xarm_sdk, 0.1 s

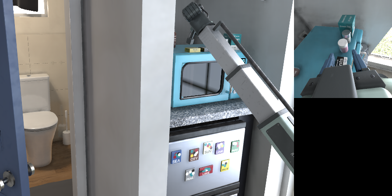R 751 21 1469, 34 -77 -55, -92 -40 0, 57. Camera -403 955 1592, 85 -45 -27, -46 -89 2
arm.set_servo_cartesian([750.7, 21.1, 1469.2, -179.9, -56.7, -66.5])
arm.set_gripper_position(517)

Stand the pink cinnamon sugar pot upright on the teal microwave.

arm.set_servo_cartesian([753.0, 7.9, 1467.2, -179.7, -57.2, -67.2])
